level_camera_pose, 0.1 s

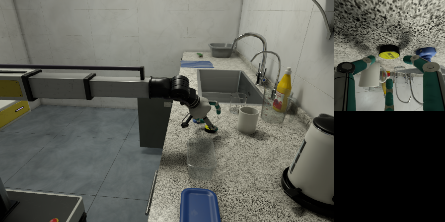R 193 426 812, 60 71 37, -17 -35 92, 72, tips 0 -44 147, 38 22 146, -38 22 147. Camera 1305, 0 43 90, 100 0 0
R548607453560571537483465592072t500500500i500500500m500500500

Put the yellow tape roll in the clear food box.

R549609454556575535485467593071t500500499
